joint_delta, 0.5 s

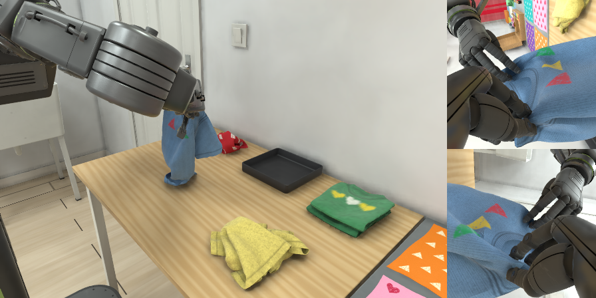R joints 45 82 -75 128 146 -7 -143, 438 -187 1034, 79 25 -55, -19 97 16, 0, tips 15 35 103, 23 47 106, 3 48 106, -11 41 103, -23 42 92. L joints 54 32 -85 128 3 -51 -3, 432 -66 1036, 81 -14 -57, 9 99 -10, 0, tips 12 -33 106, 18 -44 106, 3 -44 106, -11 -39 103, -24 -40 92. Torso joints 820. Base. Camera -44 -885 1311, 58 70 -42, 77 -64 -1

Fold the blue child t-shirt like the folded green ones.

R517505493506477497532499t501522489i493486493m501491495r500501500l500500500 L508499503507511491498500t504472487i498516493m501508496r500500500l500500500 T553 B500500500
